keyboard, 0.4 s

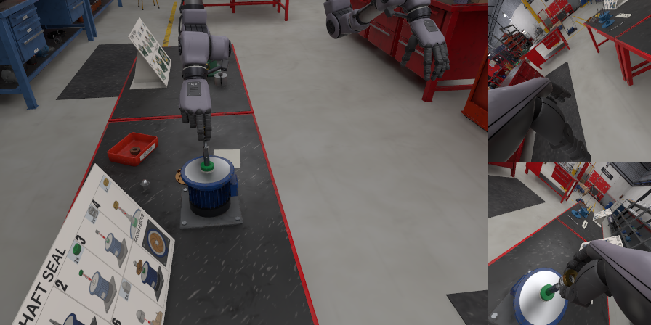R -107 462 821, -1 100 0, 12 0 -99, 19, tips 15 30 124, 22 64 125, 5 63 125, -12 43 56, -28 40 51. L 510 370 1032, 0 100 0, -31 0 95, 96, tips 15 12 123, 26 -105 124, 5 -106 125, -16 -106 122, -40 -102 103. Base. Camera 1520, 0 56 83, 100 1 0

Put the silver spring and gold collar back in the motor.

R> d1 f8 x15
